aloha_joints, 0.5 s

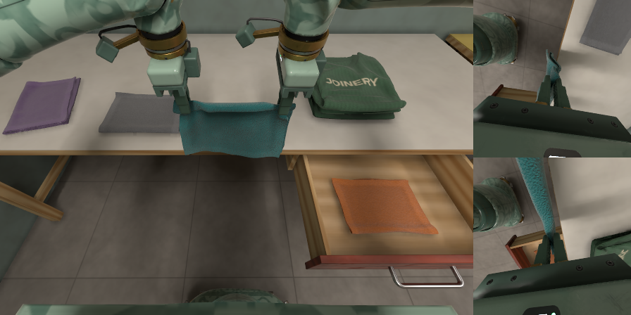R joints 123 27 -104 102 -105 97 -48, 496 -94 1006, 8 0 -100, 100 -1 8, 8. L joints 103 30 -79 103 133 -124 28, 497 110 1007, 8 -1 -100, 100 3 8, 8. Torso joints 262. Base. Head 0 55. Camera 170 3 1286, 57 0 -82, 0 -100 0
[1.793, 0.519, -1.373, 1.791, 2.326, -2.164, 0.480, 0.07, 2.145, 0.469, -1.821, 1.775, -1.839, 1.699, -0.831, 0.08, 0.262, 0.000, 0.000, 0.000, 0.003, 0.961]

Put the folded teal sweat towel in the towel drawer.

[1.796, 0.514, -1.377, 1.788, 2.329, -2.167, 0.483, 0.04, 2.145, 0.475, -1.822, 1.780, -1.840, 1.699, -0.831, 0.05, 0.262, 0.000, -0.074, 0.001, 0.002, 0.961]
